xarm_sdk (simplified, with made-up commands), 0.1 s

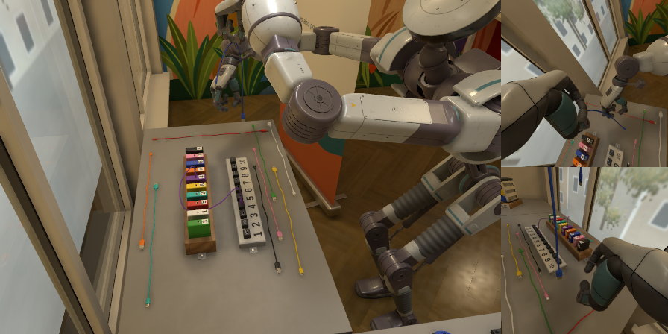R 692 -357 145, -19 33 -92, 81 58 4, 10, tips 24 37 133, 26 80 135, 9 54 93. L 686 -275 436, 0 0 -100, -71 71 0, 0, tips 24 -50 134, 28 -65 136, 9 -56 78. Base. Camera 811 942 880, -12 -78 -61, -99 15 0
right.set_servo_cartesian([692.4, -357.4, 144.8, 177.3, -22.2, 126.9])
right.set_gripper_position(69)
right.move_thumb(24.3, 36.7, 132.9)
right.move_index(26.0, 79.6, 135.1)
right.move_middle(8.7, 53.9, 92.9)
left.set_servo_cartesian([685.7, -274.7, 436.5, 179.9, 0.0, -135.1])
left.set_gripper_position(0)
left.move_thumb(24.3, -49.6, 134.0)
left.move_index(27.6, -65.2, 136.2)
left.move_middle(8.7, -55.8, 78.4)
base.move(0.0, 0.0, 0.0)

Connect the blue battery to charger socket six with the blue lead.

right.set_servo_cartesian([690.4, -349.3, 144.4, 177.2, -22.2, 131.9])
right.move_thumb(24.3, 36.7, 132.8)
right.move_index(25.9, 79.4, 135.1)
right.move_middle(8.7, 54.0, 93.0)
left.set_servo_cartesian([685.8, -274.7, 436.5, 179.9, 0.0, -135.1])
left.move_thumb(25.3, -60.6, 127.9)
left.move_index(29.8, -54.7, 130.0)
left.move_middle(8.7, -56.1, 78.6)
base.move(0.0, -0.1, 0.0)
